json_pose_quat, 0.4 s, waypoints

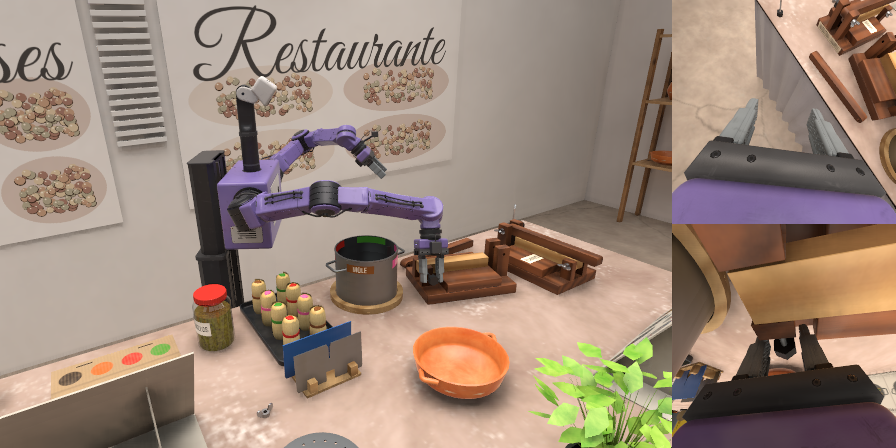R 648 -359 78, 0 -38 -92, 97 21 -9, 42. L 544 210 268, 70 -10 -71, -14 -99 0, 70. Base. Camera 382 -1591 752, -2 93 -37, 100 1 -3
{"right": {"position": [0.648, -0.359, 0.078], "rotation": [0.121, 0.609, 0.768, -0.154], "gripper": 0.042}, "left": {"position": [0.544, 0.210, 0.268], "rotation": [0.027, 0.923, -0.062, 0.380], "gripper": 0.070}, "base": [0.000, 0.000, 0.000]}

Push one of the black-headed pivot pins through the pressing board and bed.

{"right": {"position": [0.649, -0.363, 0.078], "rotation": [0.092, 0.615, 0.772, -0.132]}, "left": {"position": [0.545, 0.210, 0.268], "rotation": [0.023, 0.922, -0.061, 0.382]}, "base": [0.000, 0.000, -0.001]}
